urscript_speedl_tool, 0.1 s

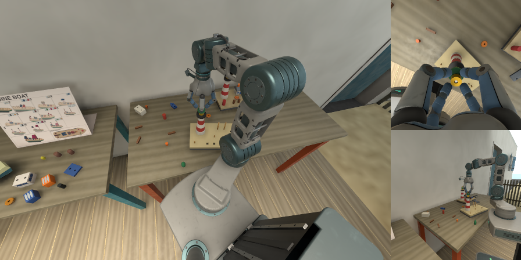R 30 493 507, -1 100 -1, 100 1 -2, 34, tips 0 -26 157, 26 0 157, 0 27 157, -26 0 157. Base. Head -35 54. Camera 753, 0 81 58, 100 0 0

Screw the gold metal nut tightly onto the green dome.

speedl(in_tool([0.000, 0.000, 0.000, -0.01, -0.01, -2.04]), a=5)
rq_move(200)
set_thumb([0.000, 0.000, 0.000])
set_index([0.000, 0.000, 0.000])
set_middle([0.000, -0.011, 0.002])
set_ring([0.000, 0.000, 0.000])
set_base([0.000, 0.000, 0.00])
set_head([0.00, 0.00])
